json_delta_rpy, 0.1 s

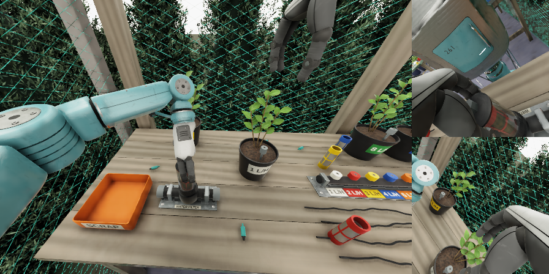R 471 -187 427, 0 0 -100, 99 13 0, 58, tips 15 11 125, 21 83 126, 4 84 125. L 470 30 159, 0 0 -100, 99 17 0, 55, tips 15 -12 124, 21 -82 125, 4 -82 125. Base. Camera 203 -8 482, 79 -7 -61, -9 -100 0

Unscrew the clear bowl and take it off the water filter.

{"right": {"grip": 0.61}, "left": {"rotation": {"roll": -0.1, "pitch": 0.0, "yaw": 0.4}, "grip": 0.37, "thumb": {"thumb_x": 0.0, "thumb_y": -0.9, "thumb_z": 0.0}, "index": {"index_x": 0.0, "index_y": 1.0, "index_z": 0.0}, "middle": {"middle_x": 0.0, "middle_y": 0.9, "middle_z": 0.0}}}
